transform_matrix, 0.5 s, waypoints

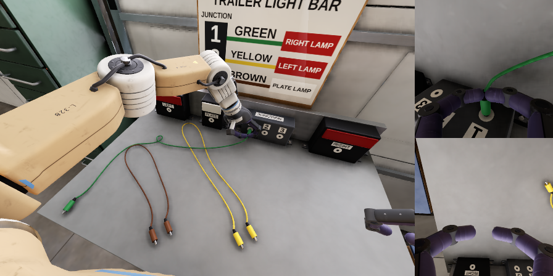R 283 -223 181, 17 0 -99, 0 100 0, 20, tips 0 -18 130, 0 18 130. L 571 38 39, 18 -46 -87, 2 88 -47, 0, tips 0 9 130, 0 -7 131. Base. Head 21 45. Camera 106 28 479, 66 25 -71, 36 -93 0
right matrix: -0.985 -0.003 0.171 0.283 -0.002 1.000 0.002 -0.223 -0.171 0.002 -0.985 0.181; gripper: 0.020; thumb: 0.000 -0.018 0.130; index: 0.000 0.018 0.130
left matrix: -0.983 0.025 0.184 0.571 -0.065 0.883 -0.465 0.038 -0.174 -0.469 -0.866 0.039; gripper: 0.000; thumb: 0.000 0.009 0.130; index: 0.000 -0.007 0.131
base: 0.000 0.000 0.000
head: 0.363 0.788

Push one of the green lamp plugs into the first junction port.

right matrix: -0.985 -0.003 0.170 0.283 -0.002 1.000 0.001 -0.222 -0.170 0.001 -0.985 0.180; index: 0.000 0.018 0.131
left matrix: -0.981 0.025 0.191 0.584 -0.068 0.883 -0.465 0.039 -0.180 -0.469 -0.865 0.041; thumb: 0.000 -0.007 0.119; index: 0.000 0.017 0.112
